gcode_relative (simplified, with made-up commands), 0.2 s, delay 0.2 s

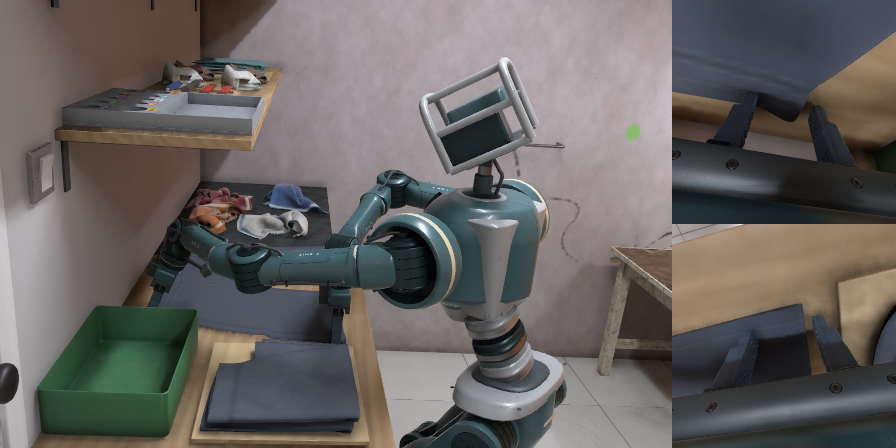R 288 119 818, 0 1 -100, -67 74 1, 56. L 682 343 819, 28 26 -93, -67 74 0, 54. Base. Camera -527 1178 1516, 59 -75 -31, -77 -64 6

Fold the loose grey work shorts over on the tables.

T1 G91 G1 X-0.1 Y-0.1 Z-1.5
T2 G91 G1 X-0.1 Y0.0 Z-1.0
